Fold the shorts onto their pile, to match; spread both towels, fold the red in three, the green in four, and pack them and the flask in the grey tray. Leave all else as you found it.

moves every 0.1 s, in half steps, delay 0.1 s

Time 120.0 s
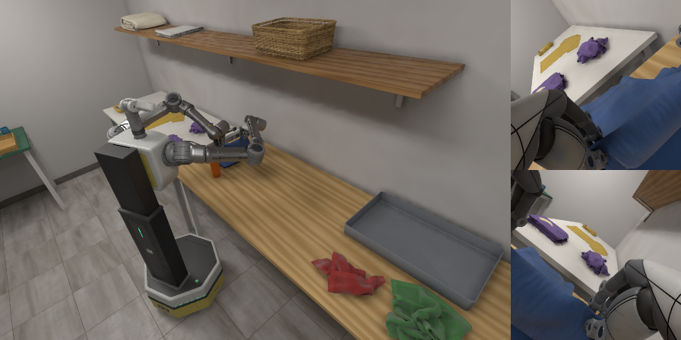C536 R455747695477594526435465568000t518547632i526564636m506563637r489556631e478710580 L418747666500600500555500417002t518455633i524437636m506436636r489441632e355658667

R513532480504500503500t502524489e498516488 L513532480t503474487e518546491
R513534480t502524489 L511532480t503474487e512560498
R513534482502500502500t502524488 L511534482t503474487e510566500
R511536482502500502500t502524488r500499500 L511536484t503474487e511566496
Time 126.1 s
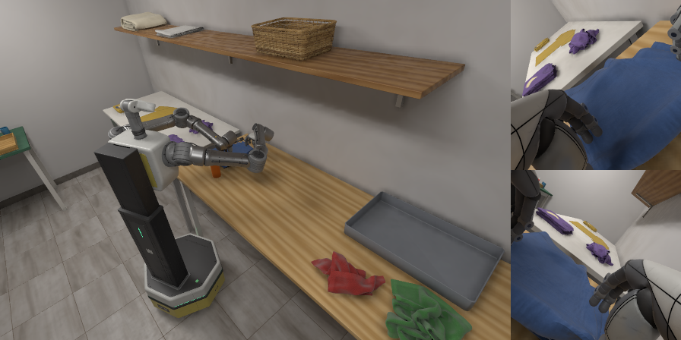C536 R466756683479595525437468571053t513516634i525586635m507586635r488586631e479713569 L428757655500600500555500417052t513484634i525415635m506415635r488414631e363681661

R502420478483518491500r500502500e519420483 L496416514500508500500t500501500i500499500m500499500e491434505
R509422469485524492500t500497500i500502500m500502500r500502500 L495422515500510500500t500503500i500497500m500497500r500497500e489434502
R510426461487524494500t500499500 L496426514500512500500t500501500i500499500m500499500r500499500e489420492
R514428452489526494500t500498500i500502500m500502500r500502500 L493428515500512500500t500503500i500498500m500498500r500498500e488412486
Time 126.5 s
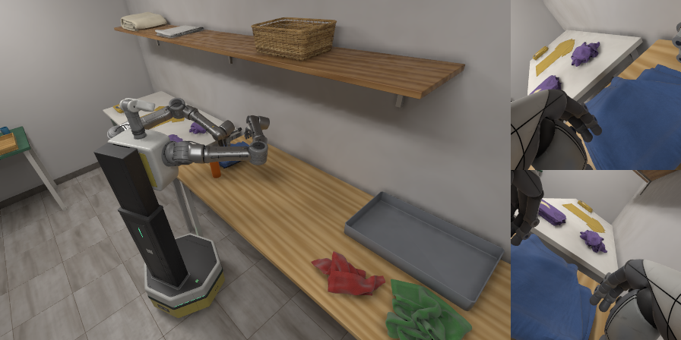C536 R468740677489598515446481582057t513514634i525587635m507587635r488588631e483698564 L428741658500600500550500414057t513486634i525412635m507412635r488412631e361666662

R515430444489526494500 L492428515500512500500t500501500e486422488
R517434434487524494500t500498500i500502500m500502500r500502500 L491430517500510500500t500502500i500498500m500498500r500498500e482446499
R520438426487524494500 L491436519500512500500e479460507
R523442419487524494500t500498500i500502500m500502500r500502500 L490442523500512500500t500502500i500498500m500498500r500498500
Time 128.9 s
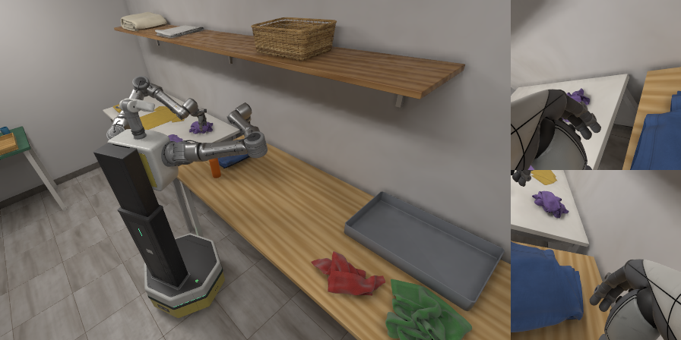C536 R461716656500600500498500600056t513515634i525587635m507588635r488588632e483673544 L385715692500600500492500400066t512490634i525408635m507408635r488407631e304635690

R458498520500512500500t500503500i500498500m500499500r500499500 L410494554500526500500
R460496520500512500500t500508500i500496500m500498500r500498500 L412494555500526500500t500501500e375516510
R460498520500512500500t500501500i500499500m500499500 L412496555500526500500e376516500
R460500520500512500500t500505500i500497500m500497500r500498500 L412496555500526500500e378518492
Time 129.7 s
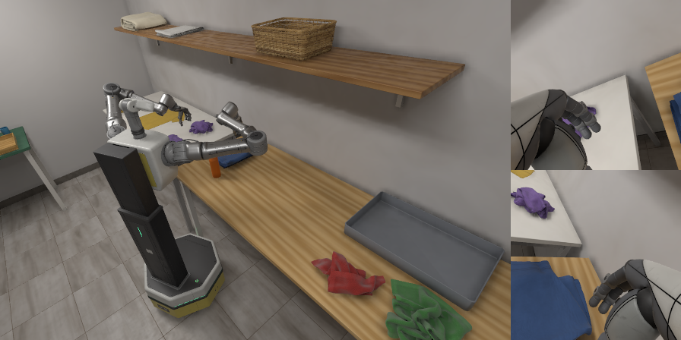C536 R445716665500600500516500599049t513519634i525583635m507584635r488584632e484681561 L350713715500600500456500410068t512491634i525407635m507407635r488407631e253641691

R460496520500512498500t500504500m500499500 L412496555500526500500
R462498520500510498500t500501500m500499500 L414496553500526500500t500501500
R467498515500508500500 L430496543500522500500e447506467
R476500510500506500500 L449496530500516500500e465500476
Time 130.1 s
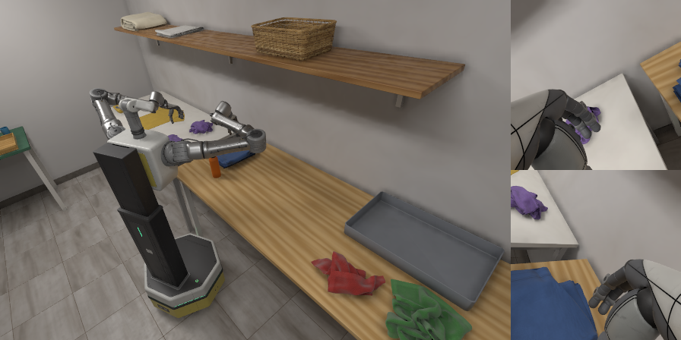C536 R438716670500600500523500597045t514521634i525582635m507582635r488583632e483684572 L332713726500600500440500420068t512491634i525407635m507407635r488406631e233645683

L473496514
R498500500500502500500
L500498498
hold
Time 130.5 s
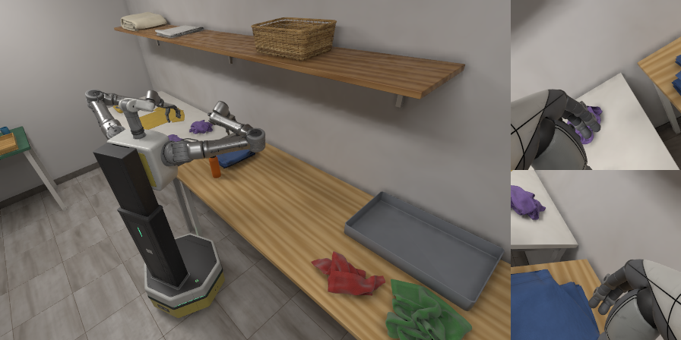C536 R435716671500600500526500597046t514520634i525582635m507582635r488583632e482685577 L327712729500600500436500423069t512492634i525407635m507407635r488406631e228645679

hold
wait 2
R501498496 L501498496
hold
hold
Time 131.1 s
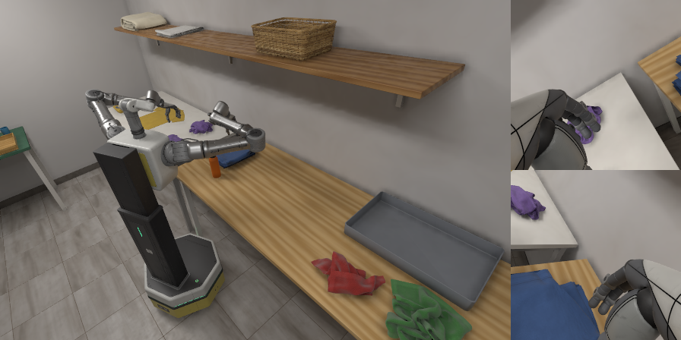C536 R436716671500600500526500597046t514520634i525582635m507582635r488583632e482685577 L328712729500600500436500423069t512492634i525407635m507407635r488406631e228645679

L500498498
hold
B499499500
B497495498
B494489496
B491483494
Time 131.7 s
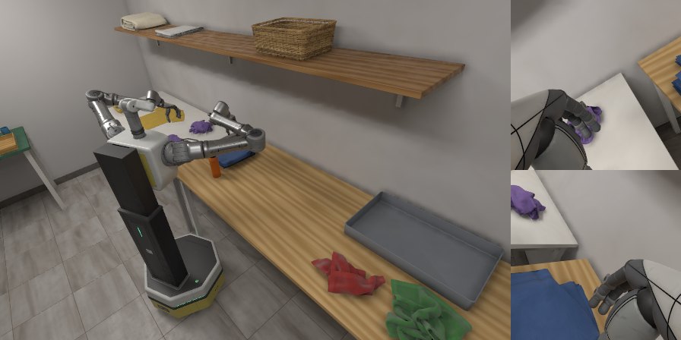C536 R436716670500600499526501597046t514520634i525582635m507582635r488583632e483685575 L328713729500600500436500423069t512492634i525407635m507407635r488406631e229645678

B488478492
B484472489
B481467487
B478462485
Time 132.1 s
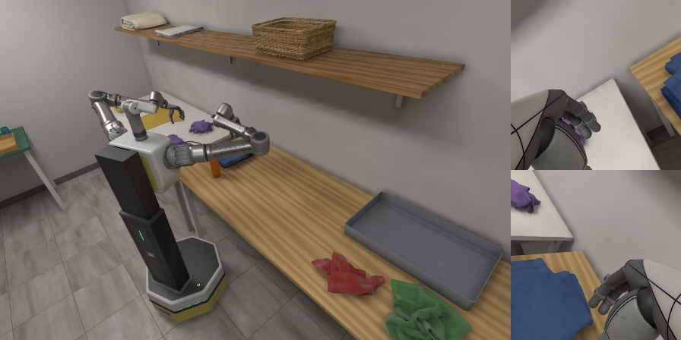C536 R444716659500600499528500596046t514520634i525582635m507582635r488583632e489685564 L338712721500600500434500425069t512492634i525407635m507407635r488406631e237645673

B476458483
B473453482
B471449480
B469445479
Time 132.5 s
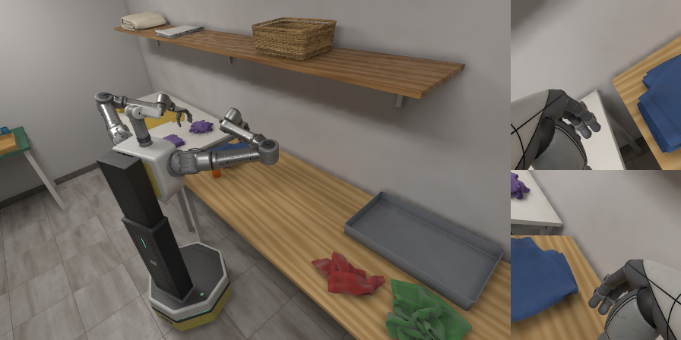C536 R460716638500600499533500595046t514520634i525582635m507582635r488583632e500685540 L356712704500600500431500428069t512492634i525407635m507407635r488406631e253645661

B467442477
B465439476
B463437475
B462435475
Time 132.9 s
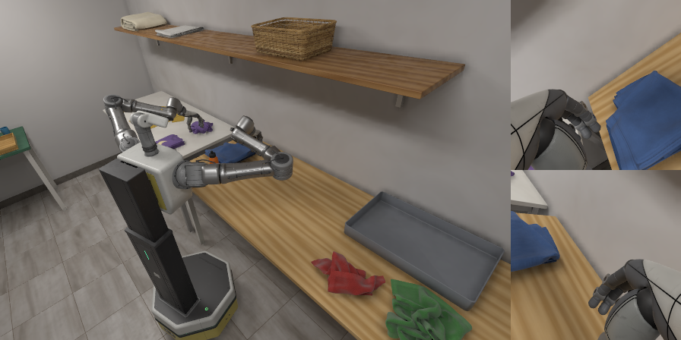C536 R480716607500600499539500592046t514520634i525582635m507582635r488583632e513685507 L381712679500600500426500433069t512492634i525407635m507407635r488406631e275645643

B461434475
B461434474
B461433473
B461433473
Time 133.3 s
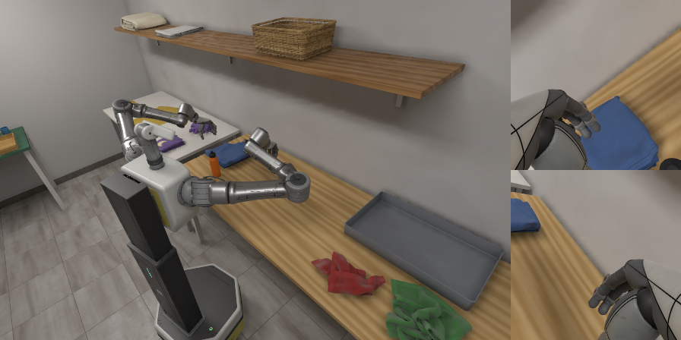C536 R500716569500600500545500589046t514520634i525582635m507582635r488583632e526685467 L406712649500600500421500438069t512492634i525407635m507407635r488406631e298645620

B462433474
B462435475
B463436475
B464439476
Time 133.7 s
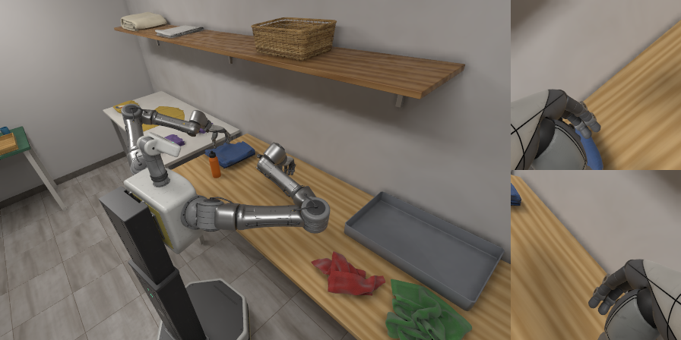C536 R518716530500600500552500586046t514520634i525582635m507582635r488583632e536685426 L430712616500600500417500444069t512492634i525407635m507407635r488406631e321645596

B466441477
B468445479
B470448480
B472452481
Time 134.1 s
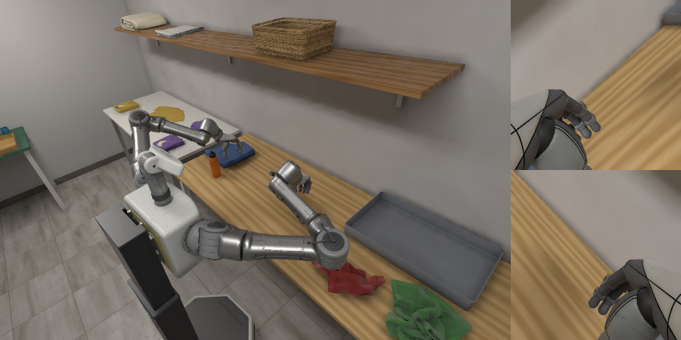C536 R531716494500600500557500582046t514520634i525582635m507582635r488583632e542685389 L449712585500600500414500450069t512492634i525407635m507407635r488406631e339645573

B475455482
B478460484
B480465487
B483471489
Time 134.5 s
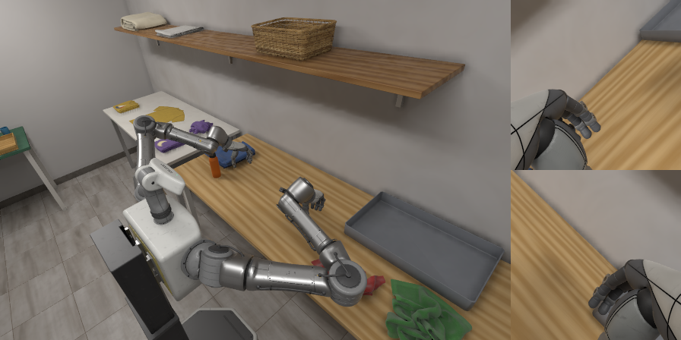C536 R539716465500600500561500579046t514520634i525582635m507582635r488583632e546685361 L463712561500600500411500454069t512492634i525407635m507407635r488406631e352645555

B486476491
B490481492
B493487495
B496493497
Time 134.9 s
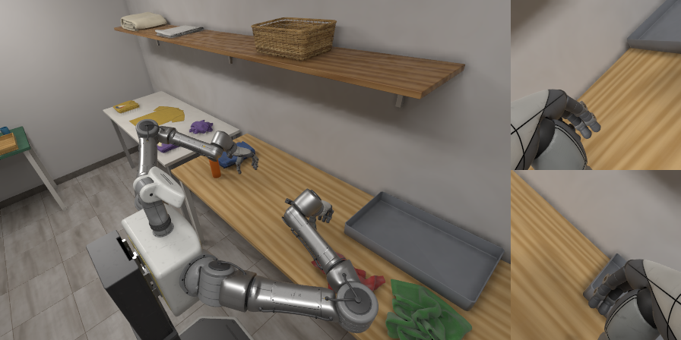C536 R543716450500600500564500577046t514520634i525582635m507582635r488583632e547685345 L469712548500600500410500457069t512492634i525407635m507407635r488406631e358645544

hold
hold
hold
hold
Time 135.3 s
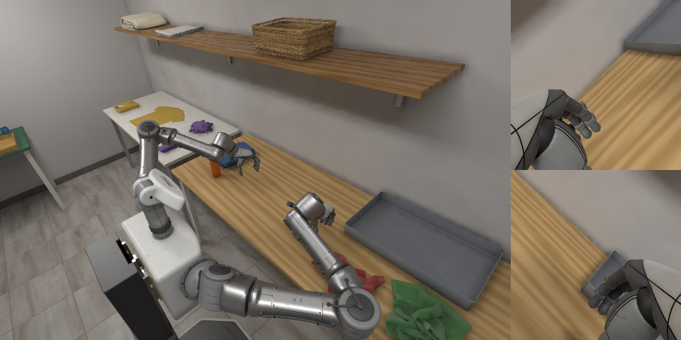C536 R544716447500600500564500577046t514520634i525582635m507582635r488583632e547685342 L471712545500600500410500457069t512492634i525407635m507407635r488406631e359645542

hold
hold
hold
hold
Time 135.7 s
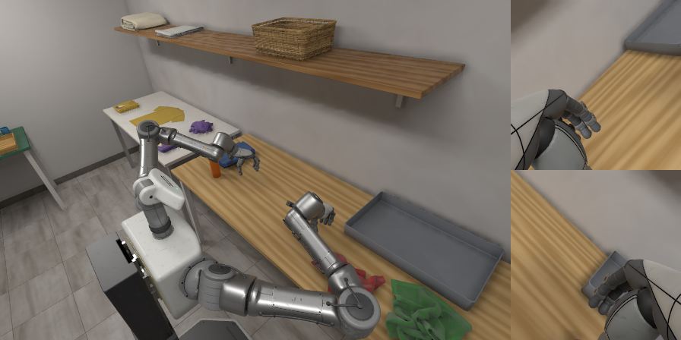C536 R544716447500600499564500577046t514520634i525582635m507582635r488583632e547685342 L471712545500600500410500457069t512492634i525407635m507407635r488406631e359645542

R500504500500506500500
R500512500500514498500r500499500
R502522500500522498500t500501500m500499500
R504528503500528498500i500499500
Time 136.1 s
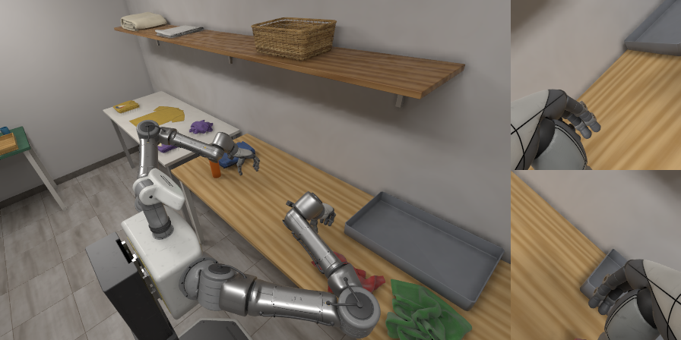C536 R544717447500600500567500574046t514520634i525582635m507582635r488583632e547686343 L471712546500600500410500457069t512492634i525407635m507407635r488406631e359645542

R504532503500532498500t500504500i500497500
R504536503500532498500t500501500i500499500
R502538500500530498500
R502540500500530498500m500499500r500499500
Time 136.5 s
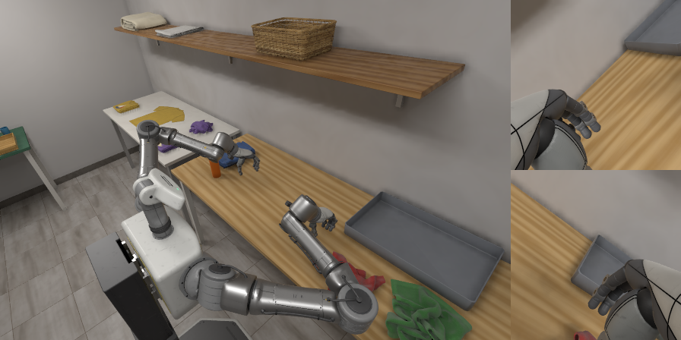C536 R545724448501600500581499558042t514522634i525580635m507581635r488582632e548691348 L471712546500600500410500457069t512492634i525407635m507407635r488406631e359645542

R502540502500532498500
R502544502500532498500r500499500
R502546502500530498500i500499500
R502546500500530498500r500499500e497532532
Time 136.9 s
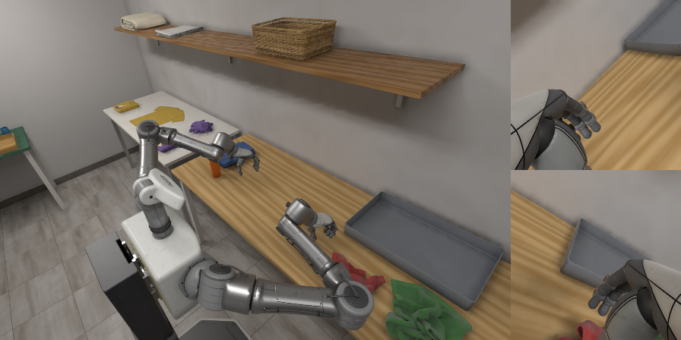C536 R546732449502600500592498538043t514521634i525580635m506580635r488581632e548698355 L471712546500600500410500457069t512492634i525407635m507407635r488406631e359645542

R502548500500532498500t500501500m500499500e499518530
R502548500500532498500e501506531
R500550500500532498500e501502533
R500550500500530498500r500499500e501500533
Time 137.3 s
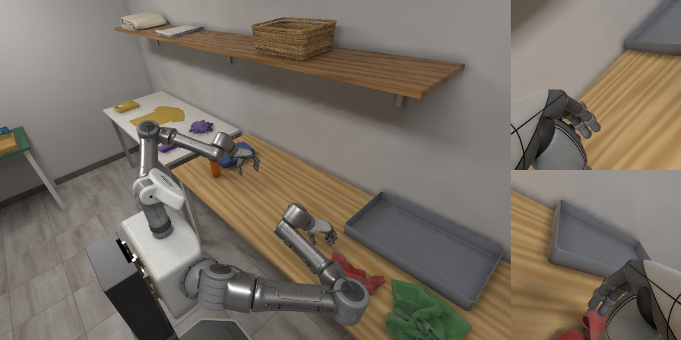C536 R547743449503600500598497517042t514522634i525580635m506580635r488580632e547703360 L471712546500600500410500457069t512492634i525407635m507407635r488406631e359645542

R500552500500530498500e501500533
R500552500500530498500e501500533
R500554498500532498500t500501500i500499500m500499500e498504536
R500554498500530498500e499502534
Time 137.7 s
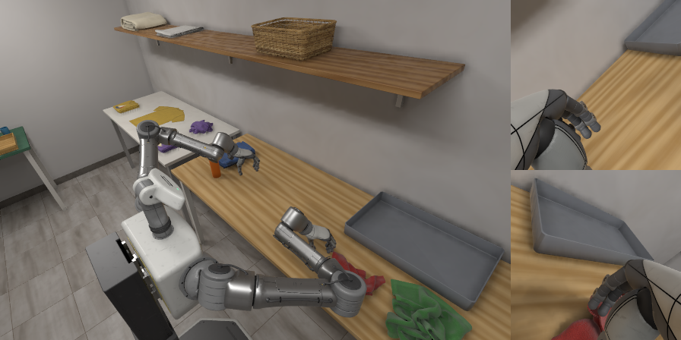C536 R547754450504600499600496495041t514522634i525580635m506579635r488580632e548703367 L470712546500600500410500457069t512492634i525407635m507407635r488406631e359645542

R498556498500520498500e499496528
R498560498e499500518
R500564498e497516508
R498564498e493530505
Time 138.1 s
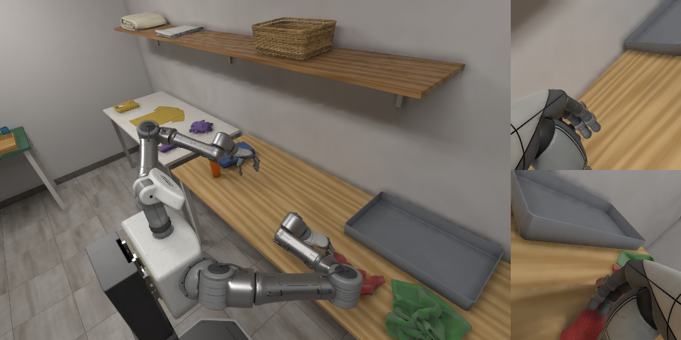C536 R547766450505600498598494480039t514523634i525579635m506578635r488579632e547703372 L470712546500600500410500457069t512492634i525407635m507407635r488406631e359645542

R498554498
R498538498
R498520498
Rm500503501
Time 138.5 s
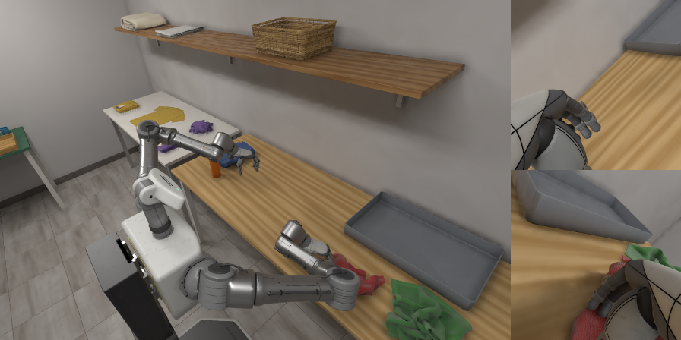C536 R547776450506600498598494480038t514523634i525578635m506576634r488579631e546708373 L470712546500600500410500457069t512492634i525407635m507407635r488406631e359645542

R500510498502500502500t500499500m500504502
hold
Rm501505502
R501508496t500501500i500499500m501502502r500499500
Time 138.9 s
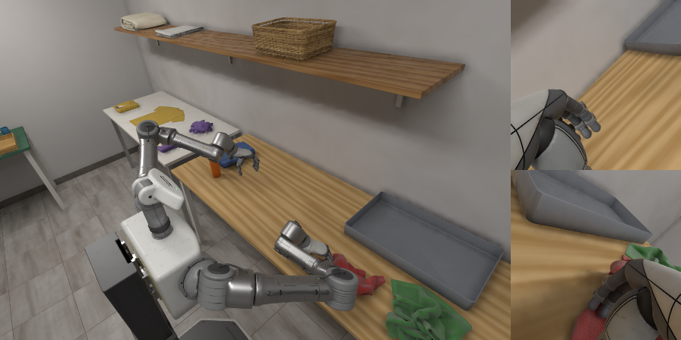C536 R547777450506600498598494480037t514523634i525578635m506576634r488579631e546708373 L470712546500600500410500457069t512492634i525407635m507407635r488406631e359645542

R503508496t500505500i500498500m500501501r500496500
R505506497t501512498i499494499m500499500r500494500
R505506497t502521495i499488498m500496499r500495500
R505506495t502527491i498484496m500493499r500496500
R503506494500500500500t501520493r500496500
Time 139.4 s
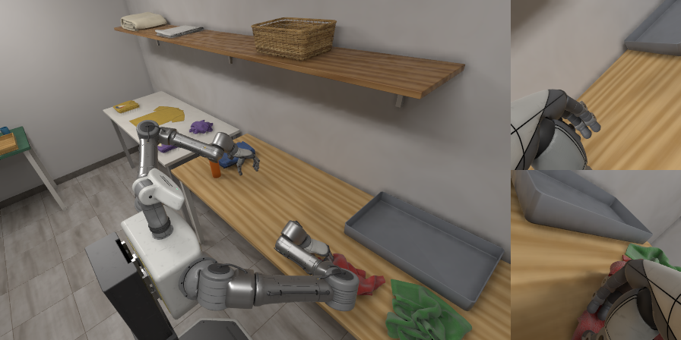C536 R548777450506600498598494480016t517538631i524570634m506571633r488573631e546708373 L470712546500600500410500457069t512492634i525407635m507407635r488406631e359645542

R503504496t500510497m500495500r500496500
R503504496t499504499i500495499r500496501
R503504496500500500500t499503500r500496501
R503506496t499502500m500498500r500496500
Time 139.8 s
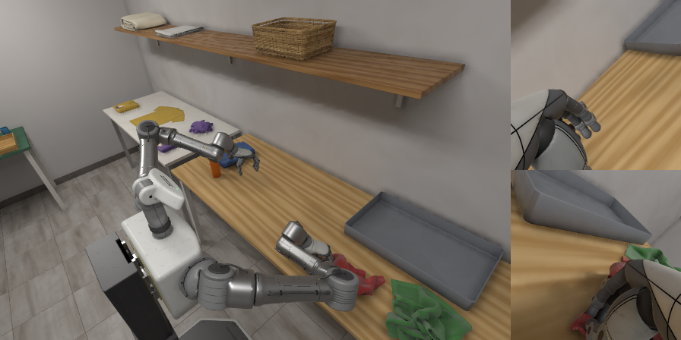C536 R549777449507600498598493480002t518547629i524565633m506567633r489568631e546708373 L470712546500600500410500457069t512492634i525407635m507407635r488406631e359645542

R503506496500500498500t499504499i500494499m500498500
R503506496t499505499m500498501r500497500
R503506496500500498500t500508497i499492498m500497500
R503506494t500514495i499490497m500496500r500498500
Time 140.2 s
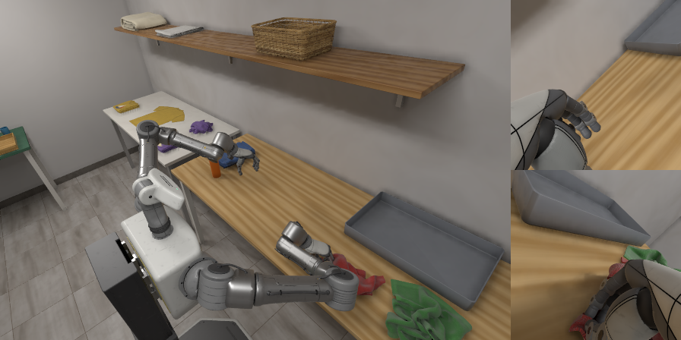C536 R550777449509600498598491480001t518546630i524563634m506564633r489565631e546708373 L470712546500600500410500457069t512492634i525407635m507407635r488406631e359645542

R503506494500500498500t501516493i498488496m500496499r500498500
R503506496t501518492i498487495m500496499r500498500
Rt501519492i498485495m500495499r500498500
Rt501519491
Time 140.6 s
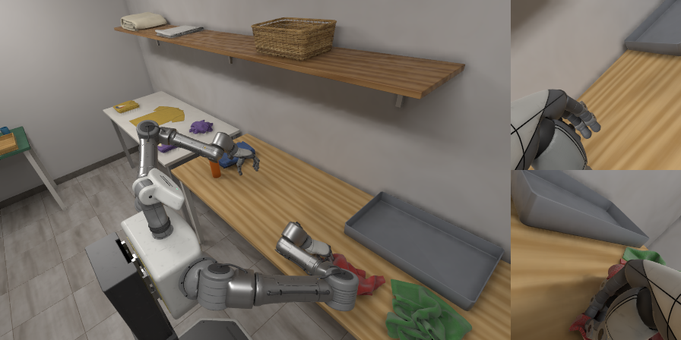C536 R550777449510599498597489480000t518548630i524564634m506560632r489562631e546709373 L470712546500600500410500457069t512492634i525407635m507407635r488406631e359645542

Rt501519491i498484494m500496499r500498500
Rt502520491i497483494m500495499r500497500
Rt502521491
Rt502521490
Rt502522490i498481493m500495499r500498500
Rt502522489r500498500
Rt502522489i498480492r500498500
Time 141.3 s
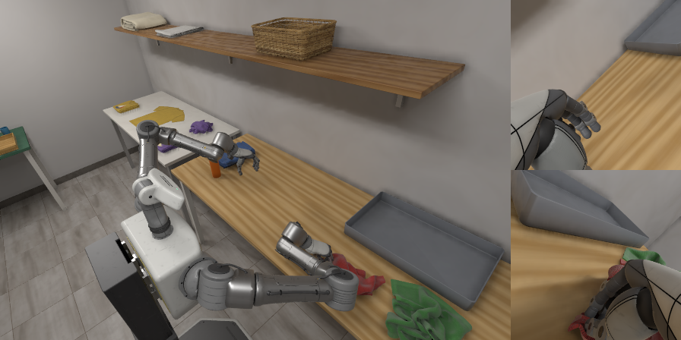C536 R550777449510599498597489480000t518548631i524564635m506556632r489559631e546708373 L470712546500600500410500457069t512492634i525407635m507407635r488406631e359645542

Rt502522489m500497499r500497500
Rt502522489i496480492
Rt502522489
Rt502522489
R496502497t502522489i495480492m500497499
R496494499t502522489
R498486500t502522489r500498500
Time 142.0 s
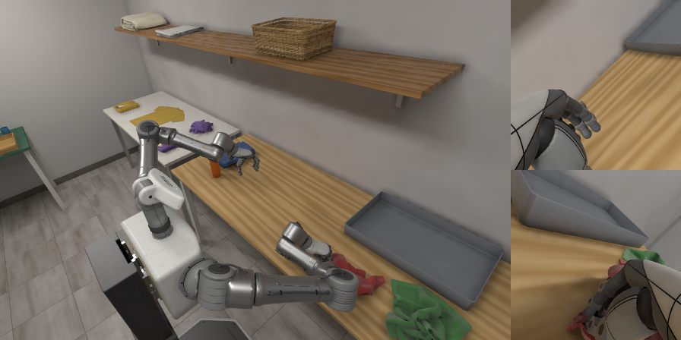C536 R550777449510599498597489480000t519551631i526563636m506554633r489556631e546708373 L470712546500600500410500457069t512492634i525407635m507407635r488406631e359645542

R496478499t502521489i496478491m500496498
R496470499t502520490
R496468499t502520490r500499500e506478501
R498470500t501519490m499496498
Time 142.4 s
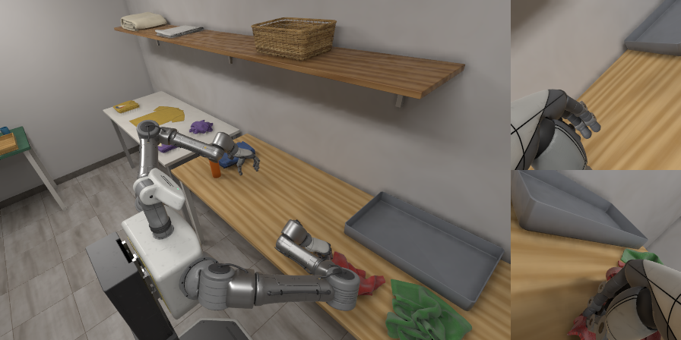C536 R550773449510599498597490480000t519554630i527562636m507554633r489554631e546707373 L471712546500600500410500457069t512492634i525407635m507407635r488406631e359645542

R498472500t501517490m499496498r500499500
R498476502t501517490
R498482500t501517491m500497499
Rt501517491
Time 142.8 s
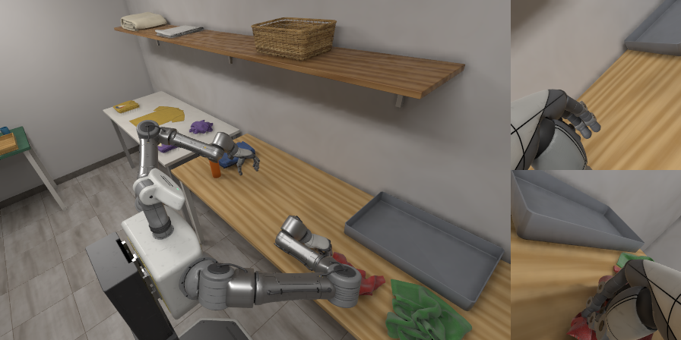C536 R550768450510599498597490480000t520557629i528561636m506552632r489553631e547703373 L470712546500600500410500457069t512492634i525407635m507407635r488406631e359645542

Rt501517491
Rt501517491i493479491m500498499
Rt501517491r500499500
Rt501517490
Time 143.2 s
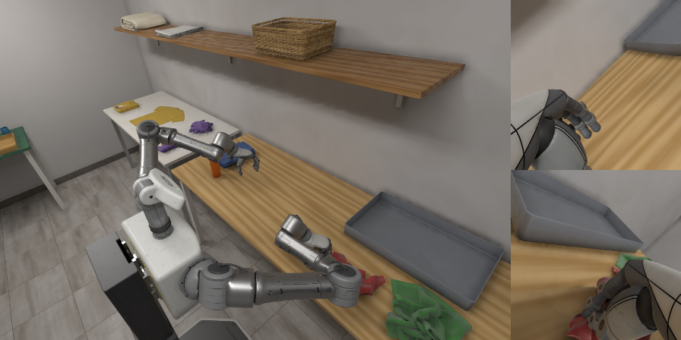C536 R550767450510599498597490480000t520557630i526562636m506551632r489553631e547703373 L470712546500600500410500457069t512492634i525407635m507407635r488406631e359645542

Rt501518490i501476490m500498499
Rt501518490
Rt501518490
Rt501518490r500503500
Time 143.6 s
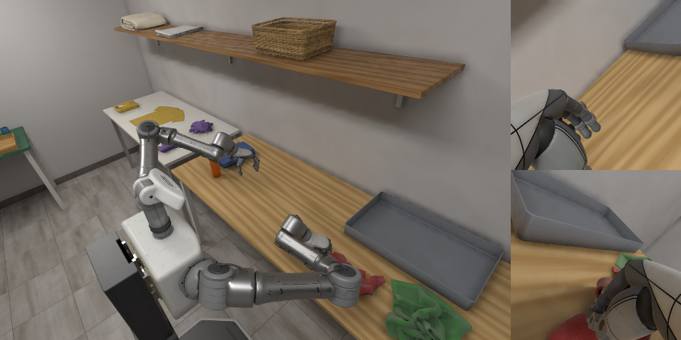C536 R550767450510599498598490480000t520556630i521564637m506550632r489552631e547703373 L470712546500600500410500457069t512492634i525407635m507407635r488406631e359645542

Rt501518490
Rt501515492i500477491m500499500r500503500
R498498500500502500500t501503498i501484494m500503501r500504500
R498498500500504500500t498488503i503495498m500509503r500506500
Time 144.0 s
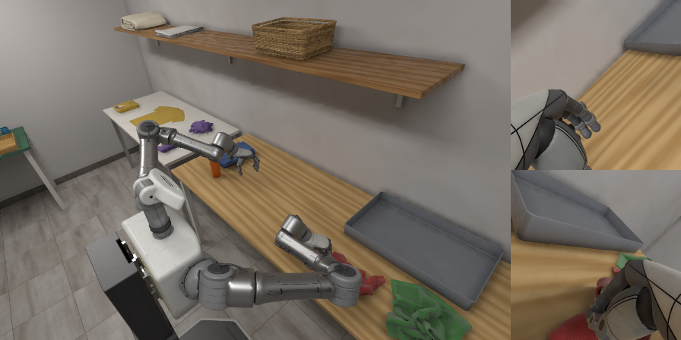C536 R550767450510599498597490480000t520556630i521564637m506551632r489555631e547703373 L470712546500600500410500457069t512492634i525407635m507407635r488406631e359645542

R500500500500508500500t497482504i503501500m500510503r500507500e500494514
R500500498502510500500t497484503i501501500r500504500e502484512
R500500498502510502500t498486502i501505501m501508502r500505500
R500498498500510502500t499494501i500503500m501504501r500503500e500492514
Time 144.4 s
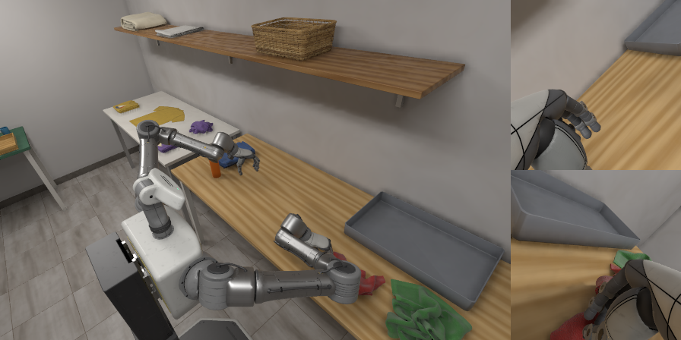C536 R550767450509600498596490475006t517540633i525563636m506560635r489562631e547702375 L470712546500600500410500457069t512492634i525407635m507407635r488406631e359645542

R498500498500510500500t499494500i500505499m500506500r500506500
R498498498500510500500t500498500i500502499m500503500r500503500e500494514
R498500498500510500500t499496500i500504500m500505500r500505500e499492516
R500498500500510500500t500498500i500502500m500503500r500502500e502484514
